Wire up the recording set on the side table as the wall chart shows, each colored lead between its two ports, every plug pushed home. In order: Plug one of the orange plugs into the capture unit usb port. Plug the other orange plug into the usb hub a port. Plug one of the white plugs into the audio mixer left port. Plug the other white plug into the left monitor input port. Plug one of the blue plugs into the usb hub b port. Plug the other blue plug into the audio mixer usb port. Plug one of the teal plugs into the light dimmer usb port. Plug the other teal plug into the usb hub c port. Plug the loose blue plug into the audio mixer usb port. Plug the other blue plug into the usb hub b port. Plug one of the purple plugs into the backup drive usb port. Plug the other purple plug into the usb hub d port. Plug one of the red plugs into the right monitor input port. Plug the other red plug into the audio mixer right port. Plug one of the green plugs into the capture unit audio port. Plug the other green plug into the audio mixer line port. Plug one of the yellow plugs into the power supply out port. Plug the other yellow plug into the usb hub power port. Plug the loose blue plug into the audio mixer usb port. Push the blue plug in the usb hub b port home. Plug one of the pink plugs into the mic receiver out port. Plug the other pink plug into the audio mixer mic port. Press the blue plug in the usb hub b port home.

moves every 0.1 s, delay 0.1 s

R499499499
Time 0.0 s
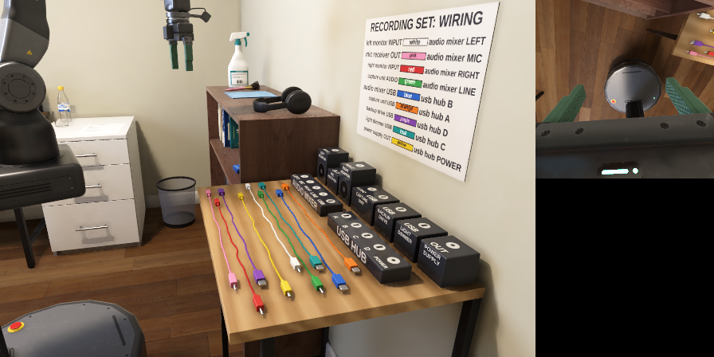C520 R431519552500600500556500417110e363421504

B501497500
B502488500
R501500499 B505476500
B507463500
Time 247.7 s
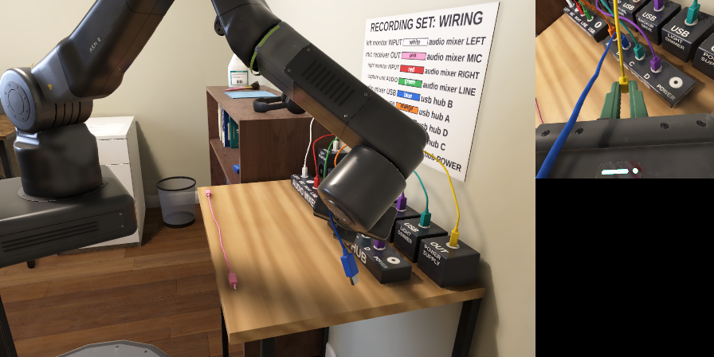C520 R540576399518557580592518467011e476470391

R543512499501495485500
R530516502500497491500
R516517502500499495500
R505516502
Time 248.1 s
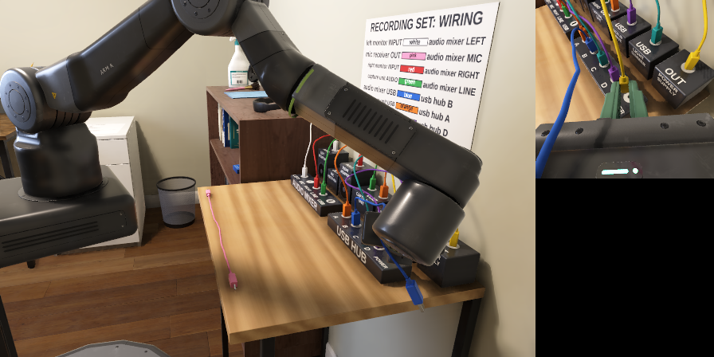C520 R556581398521553582597501474011e484486388

R499509501
R499503501
hold
hold
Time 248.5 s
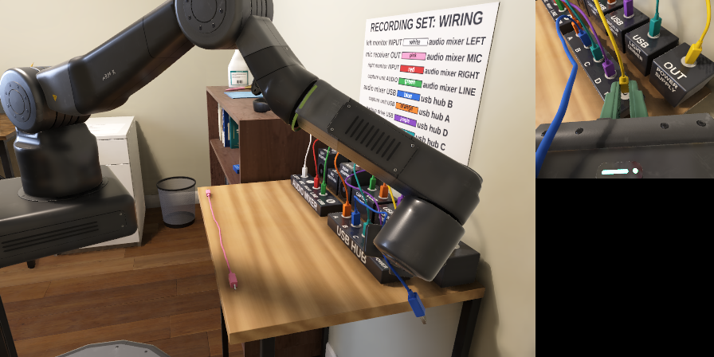C520 R557585398522552582597500474011e485490388

hold
hold
R499498501
hold
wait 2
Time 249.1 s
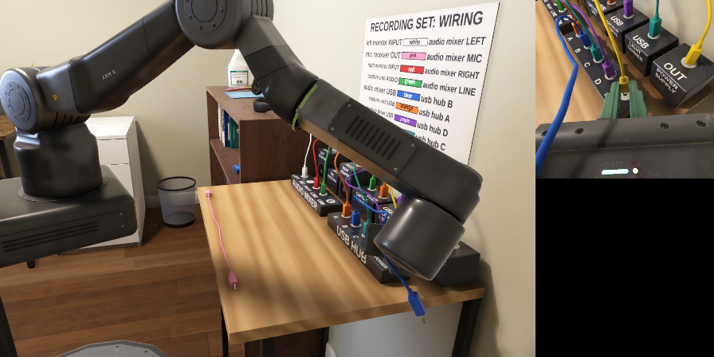C520 R557585398522552582597500474011e486490388

R498500501
R498502501
R498503501
R499504500
R499504500
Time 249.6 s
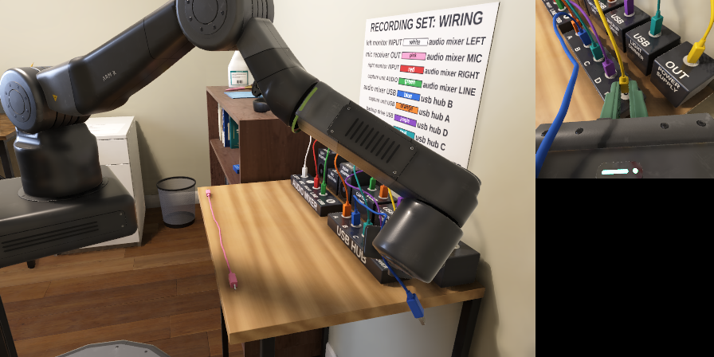C520 R557586399522552582597500474011e486490388

R499504500
R499505500
R499506501
R499506501
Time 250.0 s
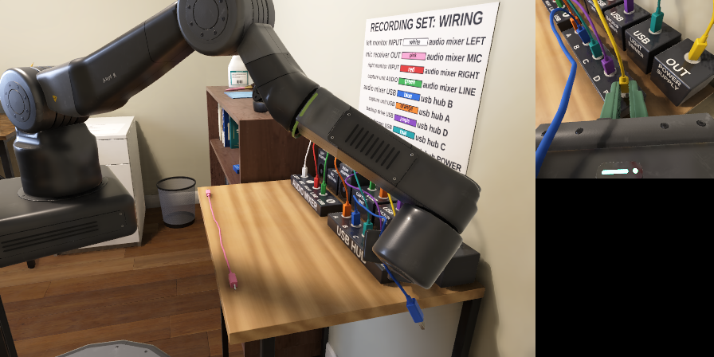C520 R557588398522552583597500474011e486492388

R499507501
R499509501
R499509501
R499509501
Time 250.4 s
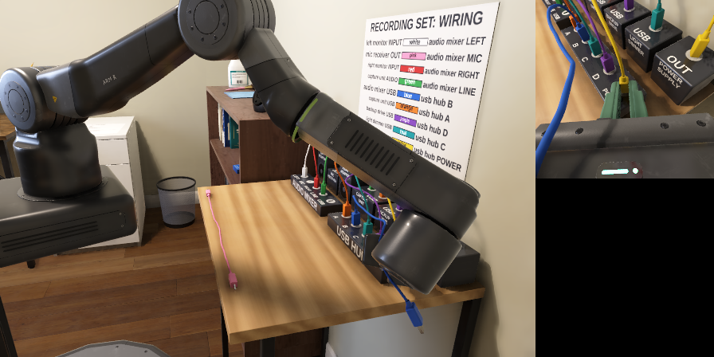C520 R557589398522551583597500474011e486493387

R499512501
R499500501499500501500
hold
hold
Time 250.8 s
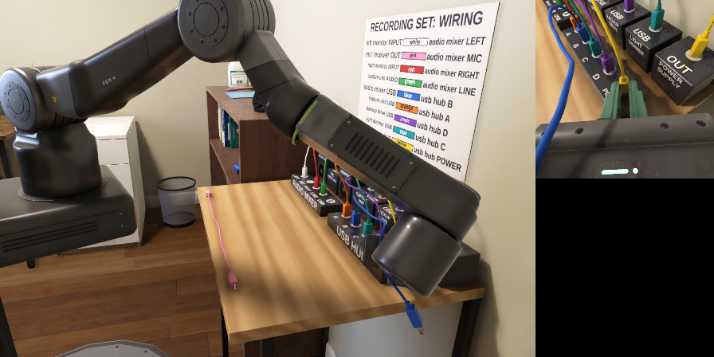C520 R557589398522551583597500474011e487494387

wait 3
R499500500499500500515
R499500500499500500512
hold
hold
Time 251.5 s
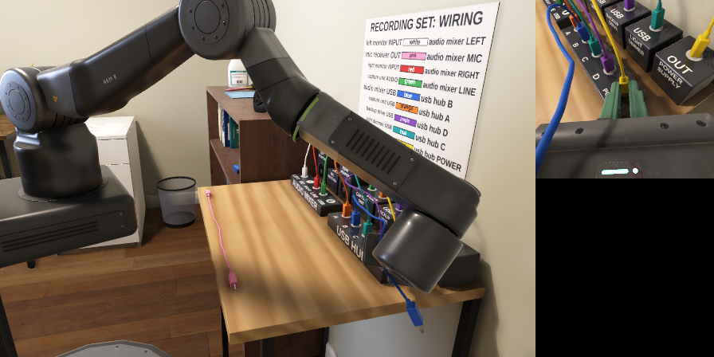C520 R557589398522552583597500474011e486493388

hold
R499499501499500500500
R498497499
R497493494
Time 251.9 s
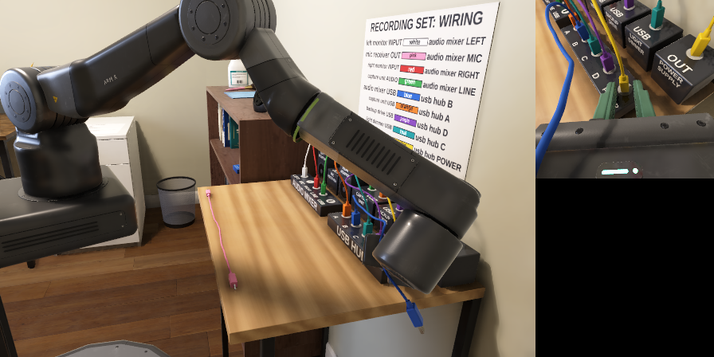C520 R557589398522552583597500474023e486493388

R494490490500501500500
R489490491499504501500
R481493496497507502500
R472496503494511504500
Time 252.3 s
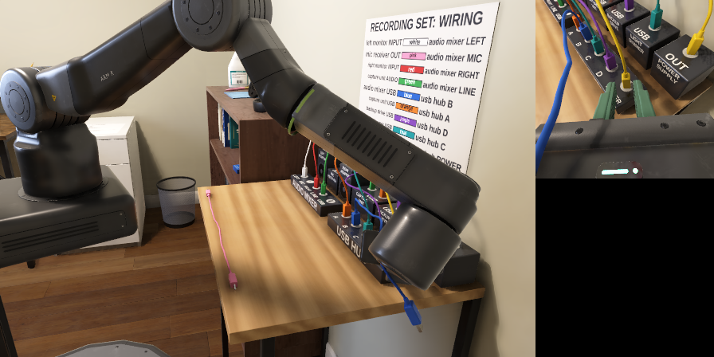C520 R554586395524553582596500472023e484489386

R465500507492514507500
R460504507490515510500
R457507506488514514500
R457508504486512517500
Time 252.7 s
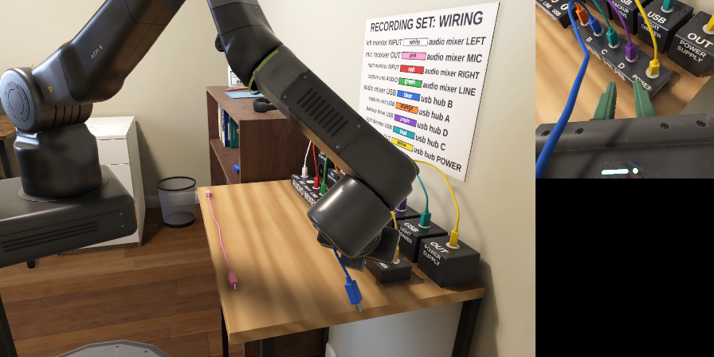C520 R541587397533564570588505454023e477472389

R458509502485511519500
R458510501485512519500
R458509503484513519500
R458507506484514519500
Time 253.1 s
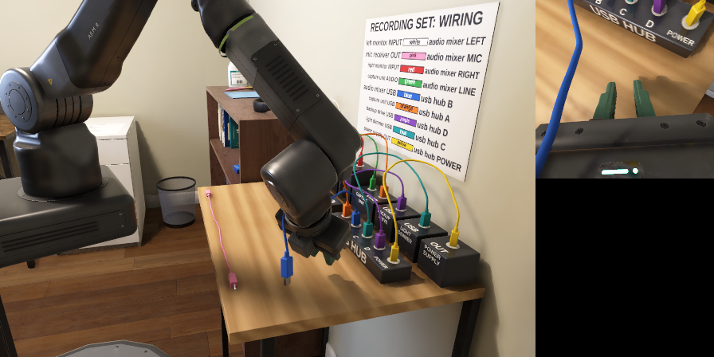C520 R523591398525583549575516436023e472459398

R459504509484514519500
R459501512484515519500
R460499515484516518500
R461498516484516517500
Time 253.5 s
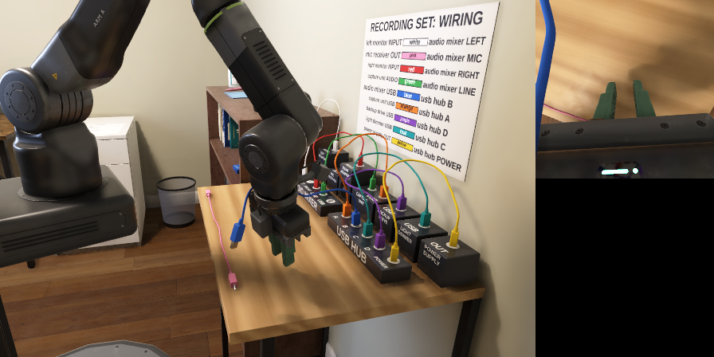C520 R505593402507596526555517418023e469451411

R463497517482517516500
R467497519480517514500
R473496522478517510500
R481495522477517505500
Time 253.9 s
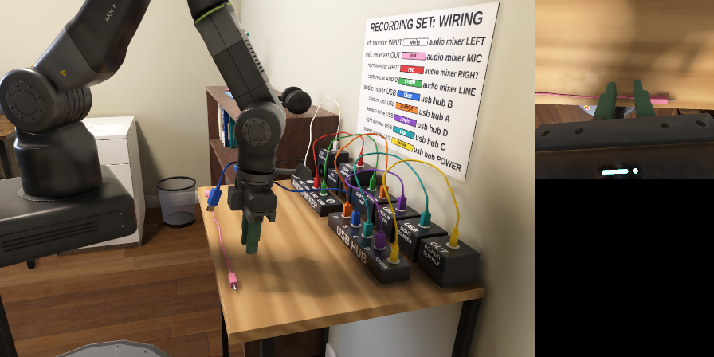C520 R490592409488599501530504405023e468447427

R487495523475516501500
R492495523474515498500
R498495522474513494500
R503496520474511491500
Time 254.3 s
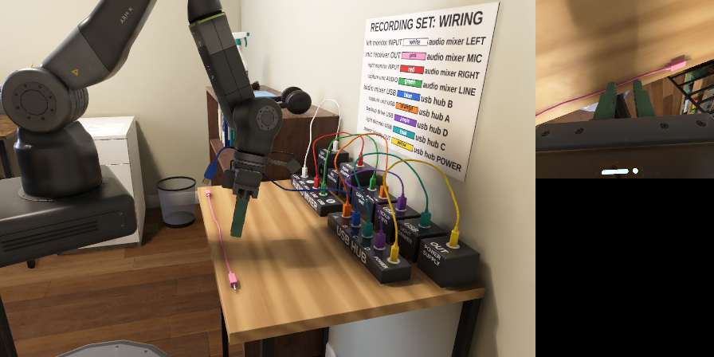C520 R484590419481593469508470405023e468448447

R507497517474509489500
R512497514474507487500
R516498512474506486500
R518499512474504485500
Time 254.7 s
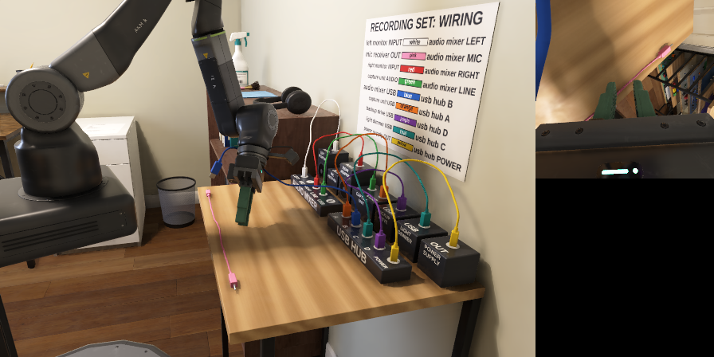C520 R487588426488577438489437423023e469455465

R518499511475502484500
R516499510477501485500
R513499508481501487500
R510499506487500491500
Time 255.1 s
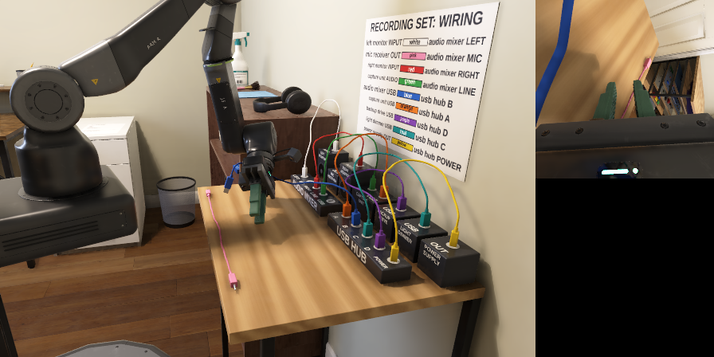C520 R495588431499551414470418451023e473470480

R505499503493500495500
R502499501497500498500
R499500499499500499500
hold
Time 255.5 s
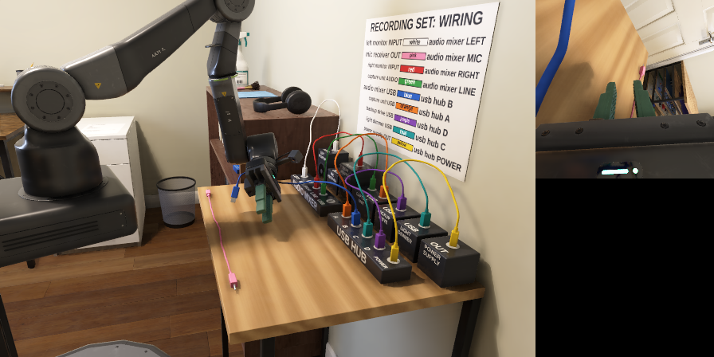C520 R498588433503539408462415463023e475477485

hold
hold
R499499500500501497500
R498499500500504494500
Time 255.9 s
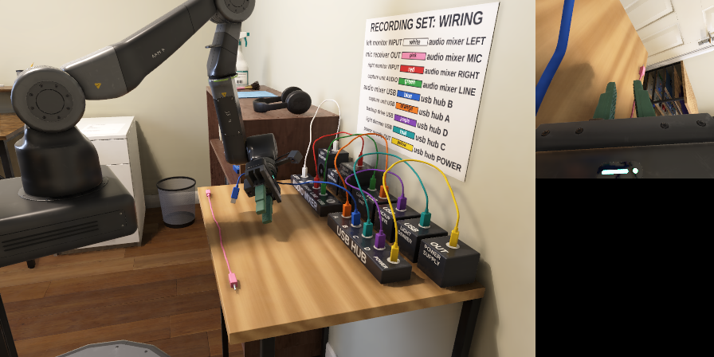C520 R498588433503539408462415463023e475477485

R496498500500507489500
R495498499500509485500
R495498500499510483500
R495498500499510482500
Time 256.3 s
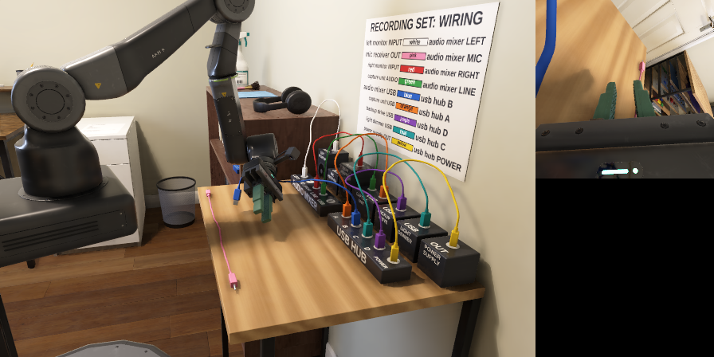C520 R497587433501538408447422467023e475477485

R495498500499510482500
R494498500498510482500
R495498500498510482500
R496498499498509481500
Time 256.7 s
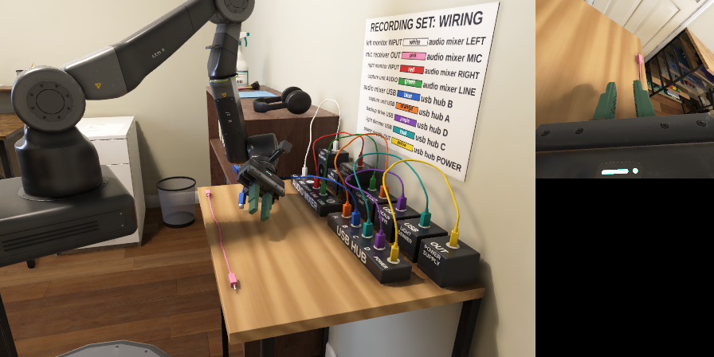C520 R495587433497536407424439479023e475477486

R496497499499509481500
R496497499499509481500
R497496499498509480500
R497497498498509480500
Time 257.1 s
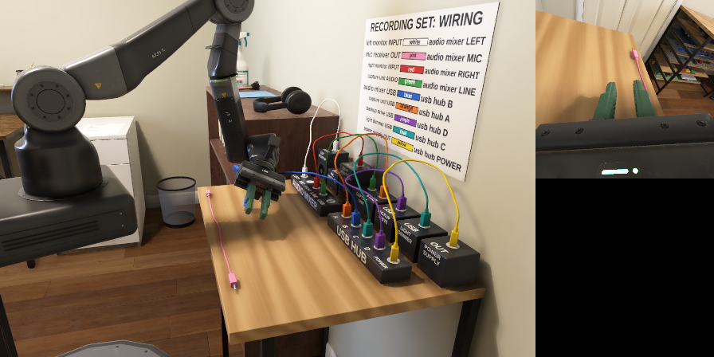C520 R493586433494536407408462492023e475477486

R497497498498508480500
R498495498498508481500
R501489498500506486500
R505482497502504492500
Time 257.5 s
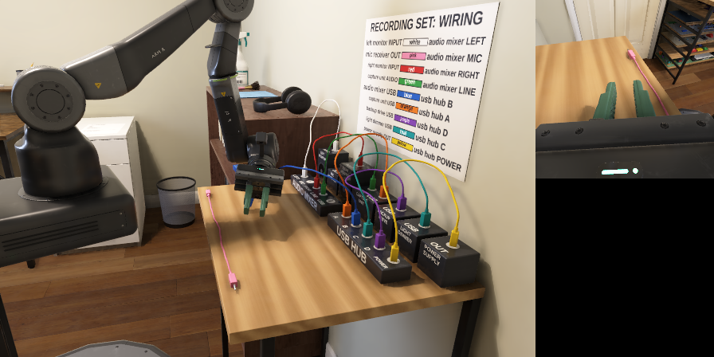C520 R492584432493534406401491505023e474476485

R507477496503502496500
R508475496504500499500
R508478497503499500500
R506484498502500500500
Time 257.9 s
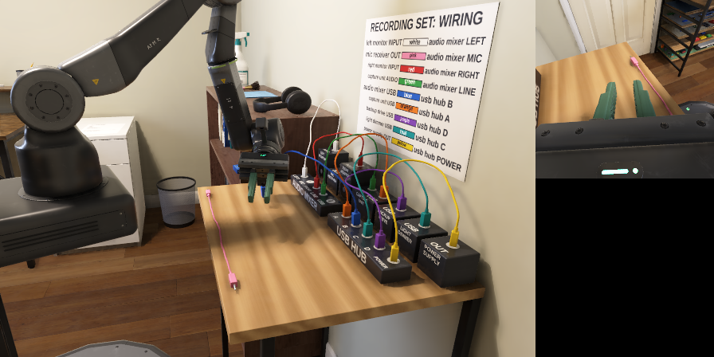C520 R495576431492539408400498508023e471467480

R503492499
hold
R499499500
hold
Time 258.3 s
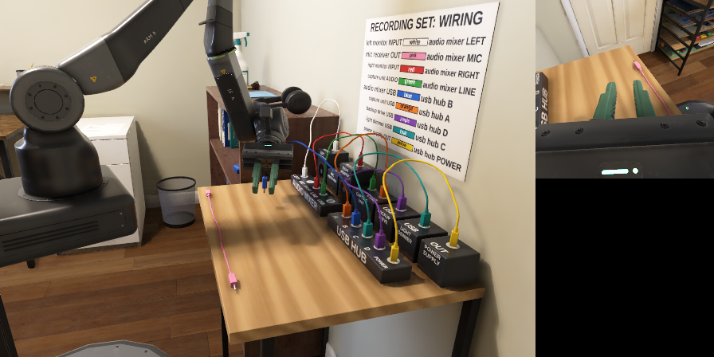C520 R497572431492541409400498508023e470463477

hold
hold
hold
R499500499
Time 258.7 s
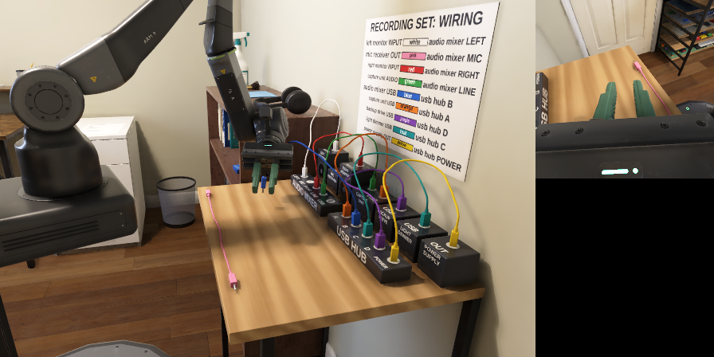C520 R497572431492540409400498508023e470463478

hold
hold
hold
R497499498500499501500
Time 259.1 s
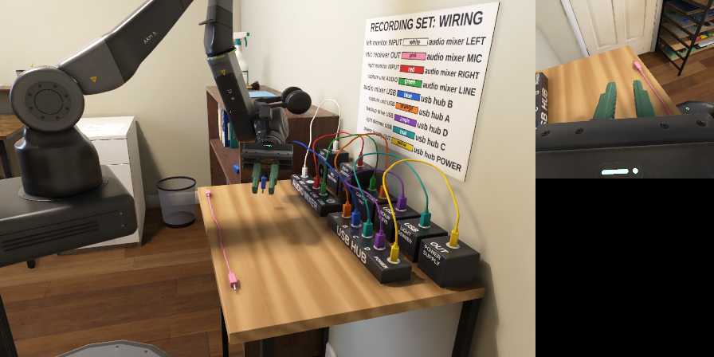C520 R497572430492540409400498508023e470463477

R493498497499497503500
R488496495497495507500
R484495494495493510500
R483494492495492511500
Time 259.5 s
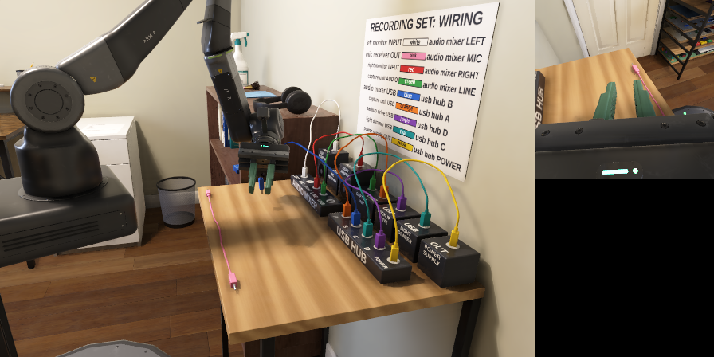C520 R495571429494538408400493504023e469463478

R483494492495493511500
R487495494496495509500
R492497497497497506500
R495499498
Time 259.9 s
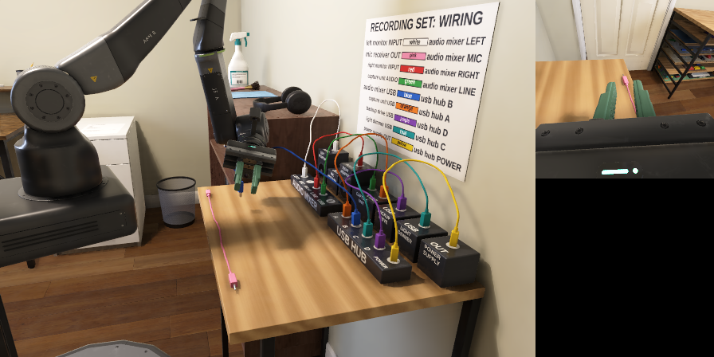C520 R488569426498531405403477495023e468463480

hold
R499499499500500500500
hold
hold
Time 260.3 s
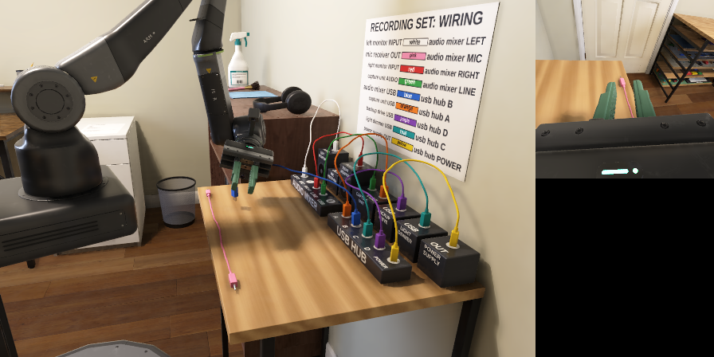C520 R487569426498529404403475494023e468463480

R499500500
hold
hold
hold
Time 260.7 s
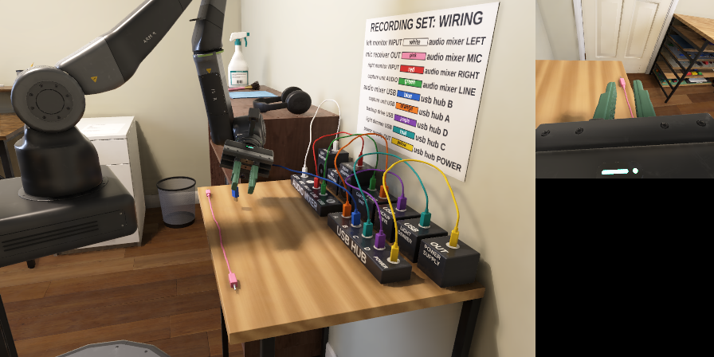C520 R487569426498529404403475494023e468463481

R499503499497500499500
R499507498494500499500
R500512495490500498500
R500514492488500497500
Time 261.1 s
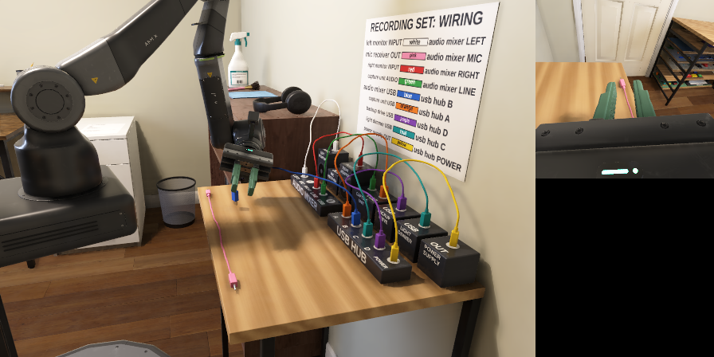C520 R487570426498525403403475495023e470467482

R499511485491500498500
R499505480496500499500
R499501476
R500500476
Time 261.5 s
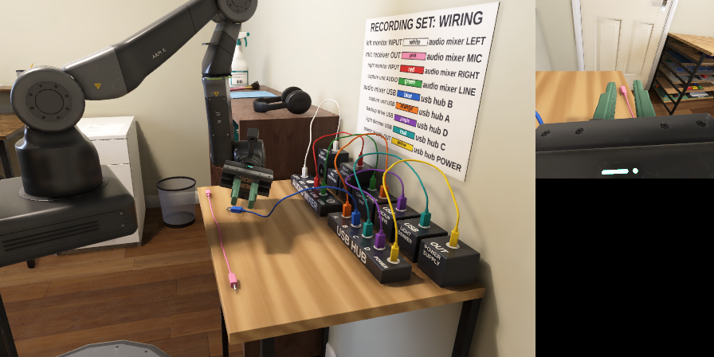C520 R487575420499513401403478499023e477477482

R500499476
R500499477500500500500
R499495479502500501500
R499490481504500501500
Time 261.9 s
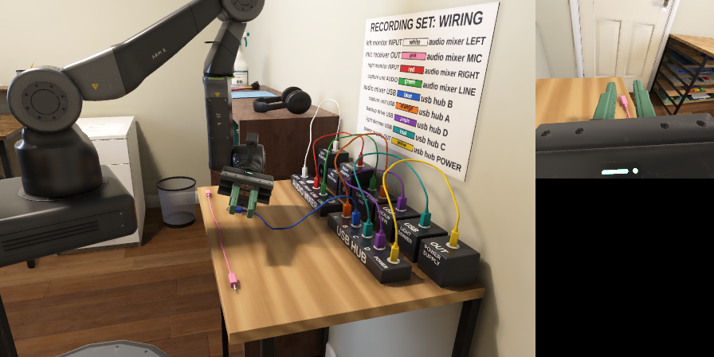C520 R488575410498513401403478499023e482477473

R498484483505500501500
R498482485506499502500
R499484489506499502500
R499488492505500501500
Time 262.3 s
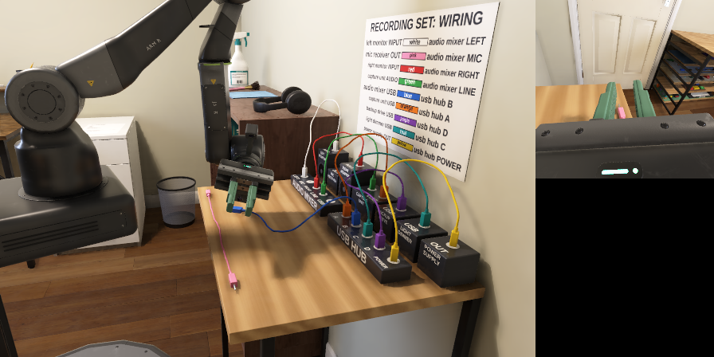C520 R487569402498520402403475497023e480468463

R499493496
R499497499501500500500
hold
hold
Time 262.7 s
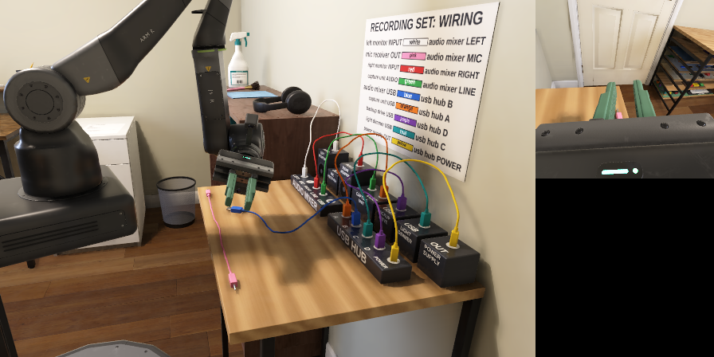C520 R487566400498524403403475495023e477462459

R497500505502500502500
R496500512506500504500
R492500523512500507500
R489501534517501511500
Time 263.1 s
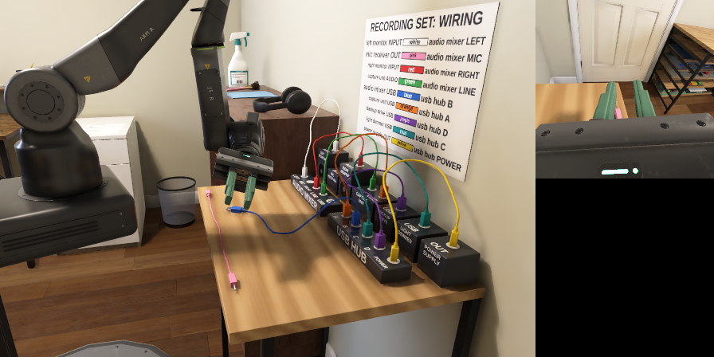C520 R487566403498528404404472494023e475460461

R485501547523500516500
R483502556528499519500
R481502562532497520500
R481503564534496520500
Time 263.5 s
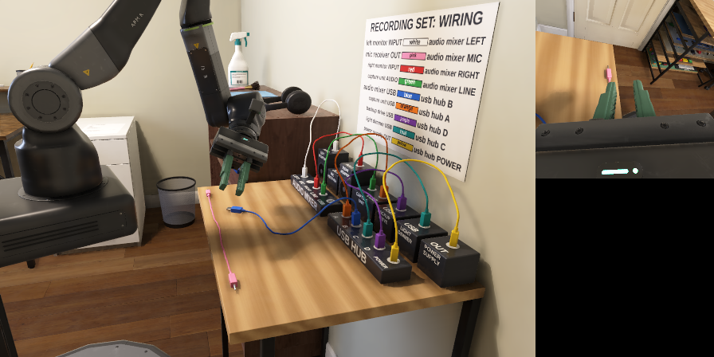C520 R481567421489555417412456482023e460448468

R483504563535495522500
R486505559537495524500
R492509549537494527500
R498512538537493530500
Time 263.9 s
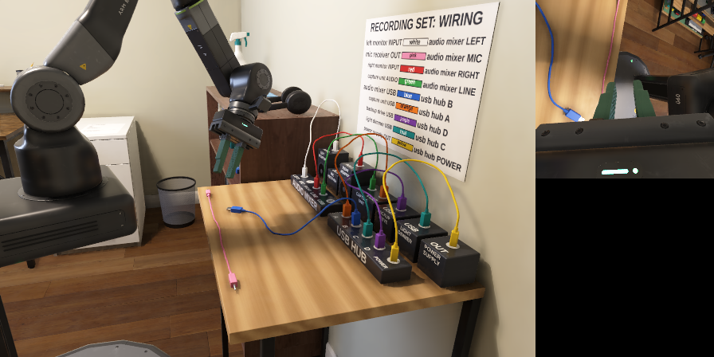C520 R474569448472583452431448451023e449439467

R505515527537493532500
R509516519537493532500
R510517515538494531500
R510517513538495529500
